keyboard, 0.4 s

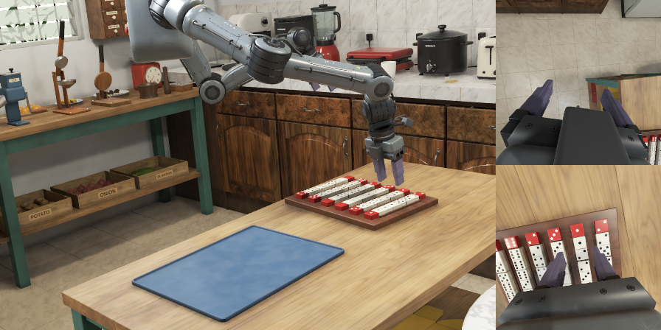R 346 535 1686, 16 98 13, 62 0 -79, 50. L 248 377 2355, 39 91 14, 49 -7 -87, 94. Base. Camera 1434, -2 27 96, 100 8 0

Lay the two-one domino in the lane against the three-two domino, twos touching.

R> a37 r52 w20 z9
